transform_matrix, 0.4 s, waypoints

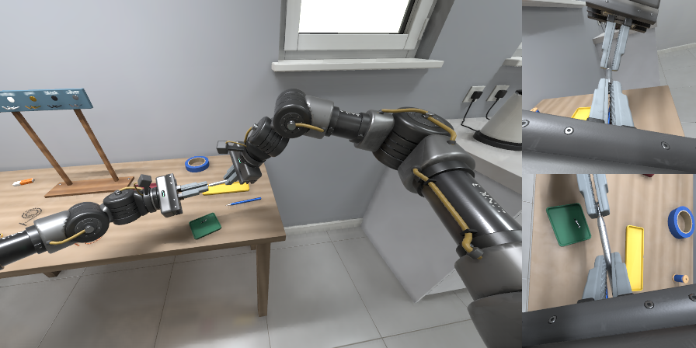R 609 16 164, 33 53 -78, 84 22 50, 9. L 596 91 154, 25 -97 0, -84 -22 -50, 5. Camera 137 -13 517, 80 -12 -58, -15 -99 0
right matrix: -0.439 0.837 0.328 0.609 0.819 0.223 0.529 0.016 0.370 0.500 -0.783 0.164; gripper: 0.009
left matrix: -0.481 -0.841 0.247 0.596 -0.119 -0.216 -0.969 0.091 0.869 -0.495 0.004 0.154; gripper: 0.005

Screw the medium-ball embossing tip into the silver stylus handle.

right matrix: -0.437 0.837 0.329 0.610 0.821 0.222 0.526 0.016 0.368 0.500 -0.784 0.163; gripper: 0.000
left matrix: -0.853 -0.461 0.244 0.595 -0.213 -0.120 -0.970 0.092 0.476 -0.879 0.004 0.153; gripper: 0.020
